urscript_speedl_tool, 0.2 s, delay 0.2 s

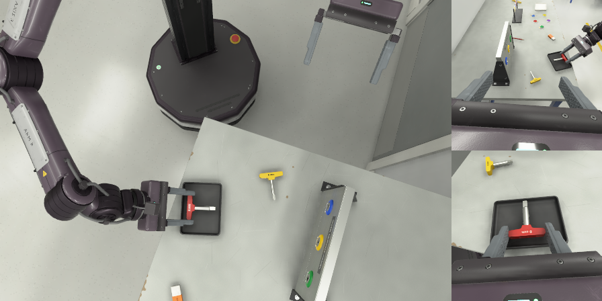R -89 864 14, 77 64 -3, -4 0 -100, 59. L 209 583 257, -25 51 -83, -94 10 34, 110. Camera 892, 0 98 18, 100 0 0

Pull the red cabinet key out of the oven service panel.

speedl(in_tool([-0.005, 0.002, 0.004, 0.00, 0.00, 0.00]), a=5) # right
rq_move(141) # right
speedl(in_tool([0.000, 0.000, 0.000, 0.00, 0.00, 0.00]), a=5) # left
rq_move(0) # left
